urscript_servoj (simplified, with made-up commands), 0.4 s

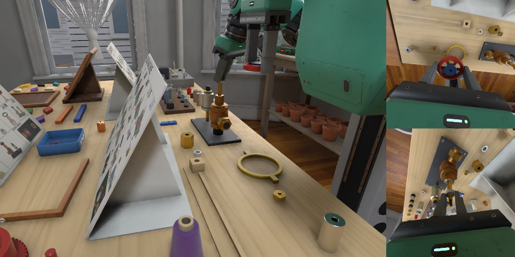R joints 131 24 -119 134 -79 75 147, 381 -129 196, 23 -26 -94, 75 66 0, 20. L joints 114 39 -92 126 114 -90 87, 382 118 272, -1 0 -100, 0 -100 0, 59. Torso joints 531. Base. Camera 607 578 344, -18 -90 -40, -98 20 0
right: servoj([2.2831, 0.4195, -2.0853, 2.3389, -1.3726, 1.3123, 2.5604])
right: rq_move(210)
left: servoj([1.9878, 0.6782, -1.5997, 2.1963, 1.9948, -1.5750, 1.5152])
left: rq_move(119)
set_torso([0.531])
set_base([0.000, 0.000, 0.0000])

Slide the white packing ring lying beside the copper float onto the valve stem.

right: servoj([2.2167, 0.3817, -2.1405, 2.3540, -1.4754, 1.2650, 2.6368])
right: rq_move(255)
left: rq_move(142)
set_base([0.000, 0.000, 0.0004])
